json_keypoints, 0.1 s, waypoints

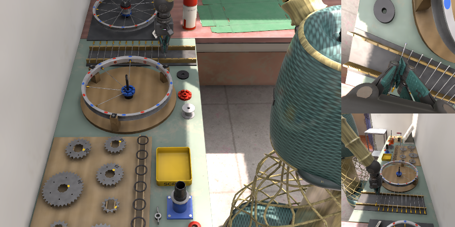R 662 -478 80, 1 -1 -100, 96 29 0, 1. Base. Camera 375 949 1130, 12 -69 -72, -98 -18 0
{"arm": {"points": [660.9, -476.7, 200.0, 651.9, -480.5, 80.0, 671.6, -474.6, 80.1]}, "base": [0.0, 0.0, 0.000]}

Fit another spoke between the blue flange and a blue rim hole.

{"arm": {"points": [667.8, -445.2, 228.3, 660.8, -450.7, 108.2, 677.7, -440.1, 108.4]}, "base": [0.4, 0.0, -0.001]}
